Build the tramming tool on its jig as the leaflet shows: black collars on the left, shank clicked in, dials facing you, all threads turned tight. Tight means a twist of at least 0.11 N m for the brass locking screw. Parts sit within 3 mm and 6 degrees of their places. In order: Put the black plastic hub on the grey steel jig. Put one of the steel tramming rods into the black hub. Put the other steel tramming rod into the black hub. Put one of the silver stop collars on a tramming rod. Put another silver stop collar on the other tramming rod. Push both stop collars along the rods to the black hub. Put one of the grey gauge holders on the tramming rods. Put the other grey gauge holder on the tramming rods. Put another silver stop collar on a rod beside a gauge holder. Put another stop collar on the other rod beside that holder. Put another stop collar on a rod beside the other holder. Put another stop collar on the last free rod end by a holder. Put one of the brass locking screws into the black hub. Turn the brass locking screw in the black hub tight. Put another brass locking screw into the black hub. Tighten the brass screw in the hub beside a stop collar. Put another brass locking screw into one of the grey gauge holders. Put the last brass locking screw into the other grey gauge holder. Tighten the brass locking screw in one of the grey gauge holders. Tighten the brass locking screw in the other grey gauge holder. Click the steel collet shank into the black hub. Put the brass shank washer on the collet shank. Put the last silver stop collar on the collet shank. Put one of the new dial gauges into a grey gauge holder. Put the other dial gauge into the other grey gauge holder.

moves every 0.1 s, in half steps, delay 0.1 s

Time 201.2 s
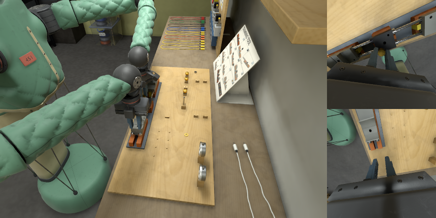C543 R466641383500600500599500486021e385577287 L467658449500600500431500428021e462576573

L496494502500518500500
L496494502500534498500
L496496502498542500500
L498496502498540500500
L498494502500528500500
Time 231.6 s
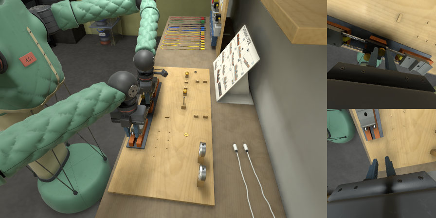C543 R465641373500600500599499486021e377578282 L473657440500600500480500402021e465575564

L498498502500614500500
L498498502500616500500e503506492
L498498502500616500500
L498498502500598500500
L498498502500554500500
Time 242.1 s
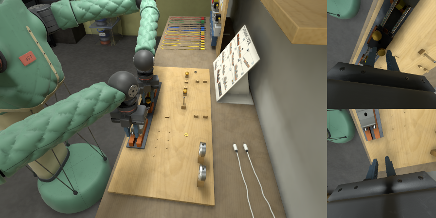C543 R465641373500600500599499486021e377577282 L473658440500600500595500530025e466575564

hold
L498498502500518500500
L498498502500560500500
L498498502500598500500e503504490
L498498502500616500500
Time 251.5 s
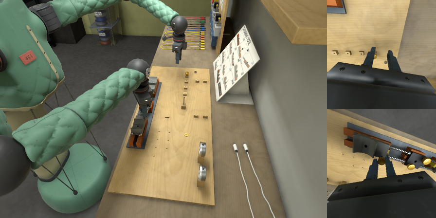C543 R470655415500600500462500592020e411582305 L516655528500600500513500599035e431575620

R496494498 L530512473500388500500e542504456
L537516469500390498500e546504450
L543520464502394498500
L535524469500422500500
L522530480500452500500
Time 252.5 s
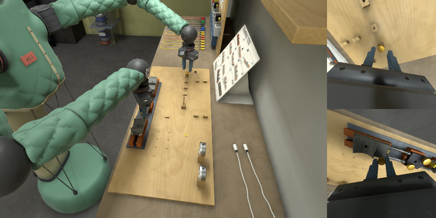C543 R470654415500600500462500592020e411582305 L527664520500600500424500565035e441578609

hold
hold
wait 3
R498498498
hold
R498498500
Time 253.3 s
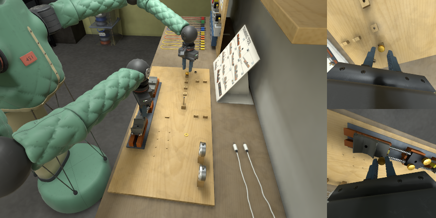C543 R470654415500600500462500592020e411582305 L527664520500600500424500565035e441578609

hold
hold
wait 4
L498508498
L498520500
R498498498 L498526500
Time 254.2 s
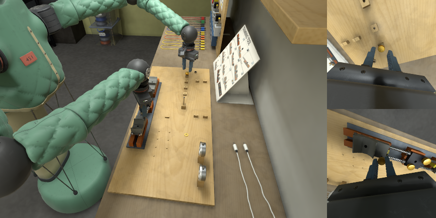C543 R470654416500600500462500592020e411582305 L527665520500600500424500565035e442579609

L500522500
L498512498
hold
L498496498
hold
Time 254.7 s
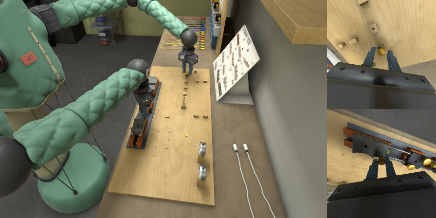C543 R470655416500600500462500592020e411582305 L527670520500600500424500565035e442581609

hold
hold
hold
L496496500
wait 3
L498496498500500498475
Le513502485
hold
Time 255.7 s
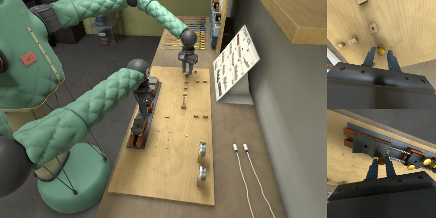C543 R470655416500600500462500592020e411582305 L527670520500600500424500565022e442580609

hold
hold
hold
hold
hold
L498470498
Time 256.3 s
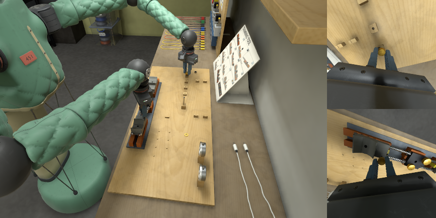C543 R470655416500600500462500592020e411582305 L527670520500600500424500565021e442580609

L496442498
L491412493e503472494
L478402484e501462494
L448406459
L416424433
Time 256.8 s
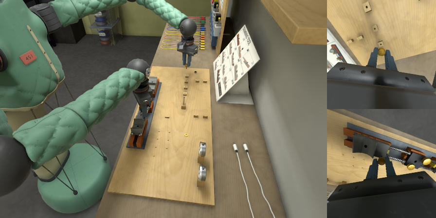C543 R470655416500600500462500592020e411582305 L523651517501600500424501565021e439572611

L392454413
L383478406e518488476
L379496403e525490468
L383498406e530492459
L381500404e536494451
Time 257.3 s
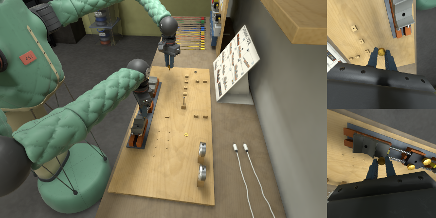C543 R470655415500600500462500592020e411582305 L494645494501600500424501565021e442568607

L385502406
L392514413
L411526430
L444540455
L474544480e520524474
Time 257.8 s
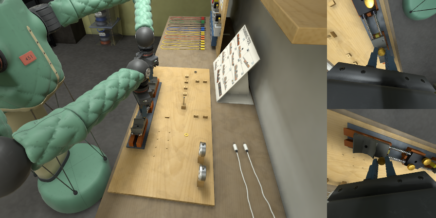C543 R470655415500600500462500592020e411582305 L471650475501600500424501565021e450568596

L490534497e511518487
hold
hold
hold
hold
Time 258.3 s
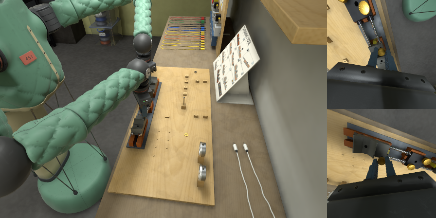C543 R470655415500600500462500592020e411582305 L470654474501600500424500565021e450570596

hold
hold
hold
L498498500
hold
L500498502
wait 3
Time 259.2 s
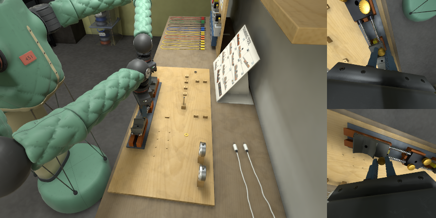C543 R470655415500600500462500592020e411582305 L470655474501600500424500565021e450570596

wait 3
L496498498
L496498496
L496502496
L498504498
L498508498
L498508500
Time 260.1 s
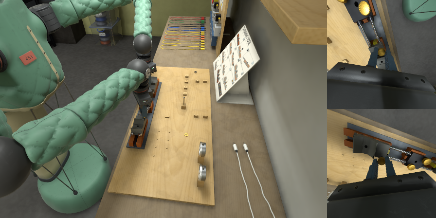C543 R470655415500600500462500592020e411582305 L470656474501600500424500565021e451571595

L498506500
L498502500
L498496500
hold
hold
hold
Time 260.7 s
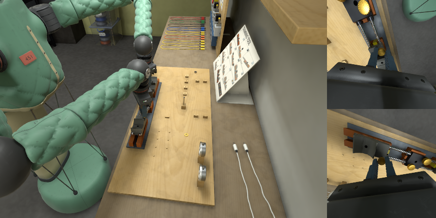C543 R470655415500600500462500592020e411582305 L470657474500600500424500565021e451571595

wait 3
R496498498
hold
R496502498
R498506502
R498510504
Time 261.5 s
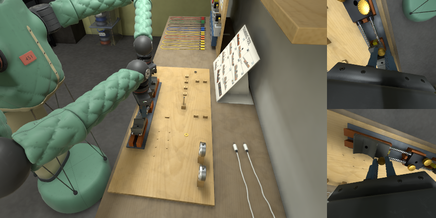C543 R470656415500600500462500592020e411582305 L470657474500600500424500565021e451571595

R498508504
hold
R498496500
hold
hold
hold
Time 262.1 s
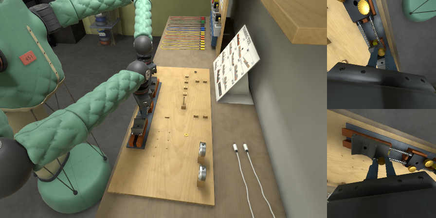C543 R470656415500600500462500592020e411583305 L470657474500600500424500565021e451571595

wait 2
R498496502500546500500 L498498500500546500500
R498498502500592500500 L496498500500594500500e504504496
R500498504502614500500 L496498498500614500500
R500498504502616500500e507510505 L496498498500616498500e505504491
R500498504502616498500 L498498498500618500500
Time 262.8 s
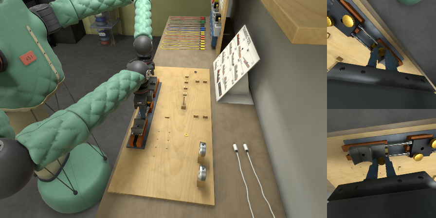C543 R470657416500600499522501597020e411584306 L470657474500600500475500597021e451571595

R500498504502618498500 L498498498500620500500e505504491
R498498502502616498500 L498498498500618500500
R498496502502618498500e504510504 L496498498500618500500e504502496
R498498502502618498500 L496498498500618500500
R498498502502618500500e504508504 L496498498500618500500e505502490
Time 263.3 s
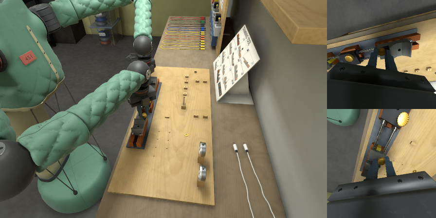C543 R470657416500600499595500530020e411585306 L470657474501600500572499570021e451571595

R498498502502600500500 L496498498500602500500
R498498502502568498500 L496498498500570500500
R498498502502548498500 L498498498500548500500
R498498502500540500500 L498498498500540502500
R496498502500538500500 L498498498500538500500
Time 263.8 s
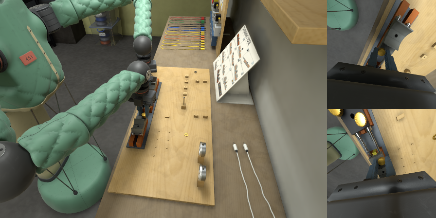C543 R470657416500600500592500462020e411586306 L470657474501600500600499506021e451571595

R496498502500538500500 L496498498500538500500e505502491
R496498502502544500500 L496498498500544500500
R496498502502570500500e504502504 L498498498500572500500
R496498502500600500500 L498498498500600500500
R496498502500614500500 L498498498500614500500e505504491
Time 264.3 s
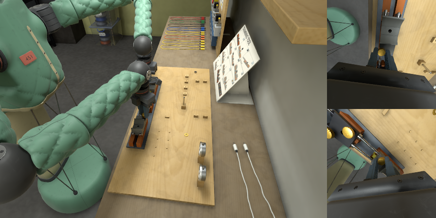C543 R470657416500600500556500417020e411586305 L470657474501600500587500450021e451571595

R496498502500618500500 L496498498500620500500
R496498502502618500500 L496498498500618500500e505502491
R496498502502616500500 L498498498500616500500
R496498502500590500500 L498498498500592500500
R496498504500562500500 L498498498500564500500e505502491
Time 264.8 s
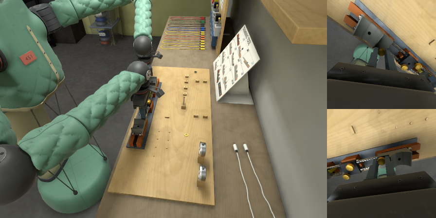C543 R470657416500600500468500405020e411589305 L470657474501600500512500401021e451571595

R496498504500544500500e507506505 L498498498500546500500
R496498504502538500500 L498498498500538500500
R496498504502538500500 L498498498500538500500
R496498504502538500500 L498498498500538500500
R496498504502550500500 L498498498500552500500
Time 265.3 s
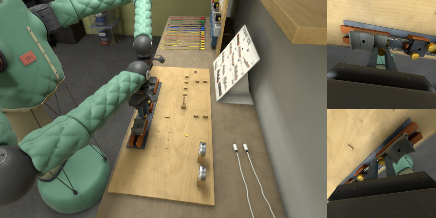C543 R470657415500600499433500425020e411589305 L470657474500600500472500404021e451570595

R496498504502580500500e507508507 L498498498500582500500e505504493
R498498504502606500500 L498498498500608500500
R499498506502614500500 L498498498500614500500e505504493
R499498506502602500500 L498498498500602500500
R499498506502562500500 L498498498500562498500
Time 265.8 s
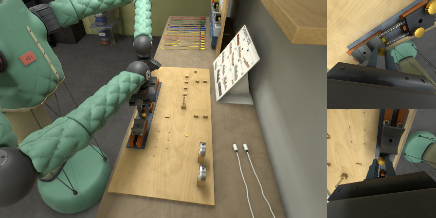C543 R470657415500600499400500496020e411591305 L470657474500600500411500454021e451570595

hold
hold
R499498506502498500510 L498498498500500500510
R499498506502498500507 L498498498500500500507
hold
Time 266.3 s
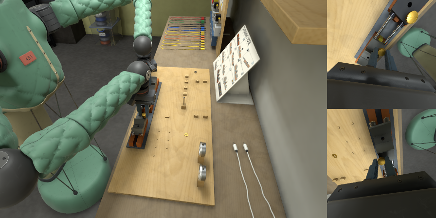C543 R470657416500600500401500514030e411591305 L470657474500600501404501471021e451570595

hold
hold
R498492500 L498492498
R498488500 L498488500500498500500
R498488502500468500500e507492507 L498488500500468500500e503498494
